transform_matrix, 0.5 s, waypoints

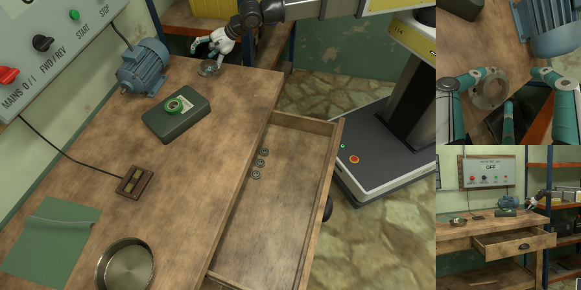R 802 -295 215, 66 -35 -66, -11 -92 37, 85, tips 0 -51 146, 43 25 146, -44 25 147. Camera 986 578 882, -10 -58 -81, -92 37 -15
matrix: 0.741 -0.114 0.662 0.802 0.173 -0.920 -0.352 -0.295 0.649 0.375 -0.662 0.215; gripper: 0.085; thumb: 0.000 -0.051 0.146; index: 0.043 0.025 0.146; middle: -0.044 0.025 0.147

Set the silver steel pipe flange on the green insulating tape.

matrix: 0.783 -0.090 0.615 0.803 0.149 -0.933 -0.327 -0.296 0.604 0.348 -0.717 0.201; index: 0.044 0.025 0.146; middle: -0.044 0.025 0.146
